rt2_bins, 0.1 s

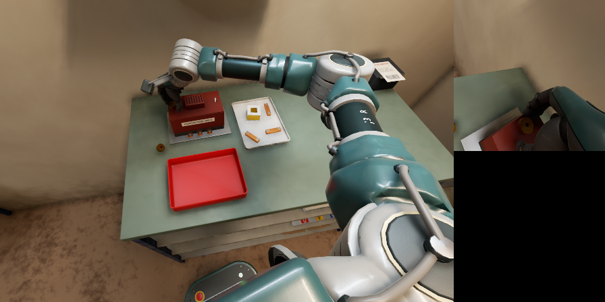R 635 -76 117, -1 0 -100, 95 32 -1, 38, tips 15 20 124, 24 74 125, 6 73 125, -10 41 65, -22 40 58. Base. Head -24 57. Camera 118 -32 605, 49 -22 -84, -41 -91 0

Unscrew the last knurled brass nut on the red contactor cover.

0 128 128 128 127 129 88 153 128 128 128 128 128 128 128 128 128 128 128 128 129 128 129 128 128 128 128 128
